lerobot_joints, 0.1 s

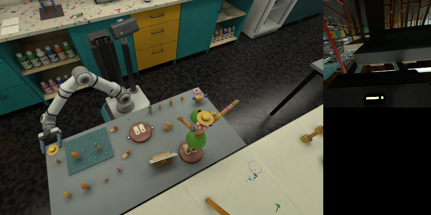R joints 83 26 103 96 80 -129, 344 -536 731, 100 -8 -2, 8 100 1, 79. Torso joints 26. Base. Camera 973 -171 1662, -49 30 -82, 51 86 1
{"j1.pos": 83.2, "j2.pos": 26.1, "j3.pos": 102.8, "j4.pos": 96.5, "j5.pos": 80.3, "j6.pos": -128.6, "grip.pos": 72, "t1.pos": 25.6, "forward.pos": 0.0, "left.pos": 0.0, "turn_left.pos": 0.0}

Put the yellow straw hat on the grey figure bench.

{"j1.pos": 83.3, "j2.pos": 26.0, "j3.pos": 102.8, "j4.pos": 96.3, "j5.pos": 80.3, "j6.pos": -128.4, "grip.pos": 72, "t1.pos": 25.6, "forward.pos": -0.2, "left.pos": 0.0, "turn_left.pos": 0.0}
